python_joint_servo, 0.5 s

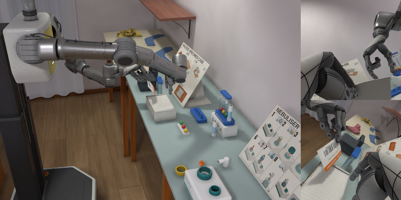R joints 89 22 -128 42 3 54 84, 731 9 155, -5 1 -100, -4 100 2, 33, tips 13 17 134, 16 85 135, 7 47 80, -11 43 71. L joints 13 34 -46 109 -51 -42 98, 624 122 169, 73 -27 -63, -67 -7 -74, 0, tips 18 -44 133, 18 -55 135, 7 -48 68, -11 -47 60. Torso joints 797. Base. Camera 409 -1562 965, 12 87 -48, 99 -14 0
right.servo_j([1.554, 0.378, -2.234, 0.740, 0.061, 0.946, 1.465])
right.gripper.move(0.033)
right.move_thumb(0.013, 0.017, 0.134)
right.move_index(0.016, 0.085, 0.135)
right.move_middle(0.007, 0.047, 0.080)
right.move_ring(-0.011, 0.043, 0.071)
left.servo_j([0.226, 0.592, -0.804, 1.899, -0.898, -0.733, 1.709])
left.gripper.move(0.000)
left.move_thumb(0.018, -0.044, 0.133)
left.move_index(0.018, -0.055, 0.135)
left.move_middle(0.007, -0.048, 0.068)
left.move_ring(-0.011, -0.047, 0.060)
torso.move(0.797)
base.move(0.000, 0.000, 0.000)

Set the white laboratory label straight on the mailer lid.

right.servo_j([1.556, 0.381, -2.232, 0.747, 0.060, 0.942, 1.465])
right.gripper.move(0.032)
right.move_middle(0.006, 0.047, 0.079)
left.servo_j([0.312, 0.410, -0.814, 1.673, -1.029, -0.698, 1.764])
left.move_thumb(0.019, -0.064, 0.126)
left.move_index(0.022, -0.035, 0.126)
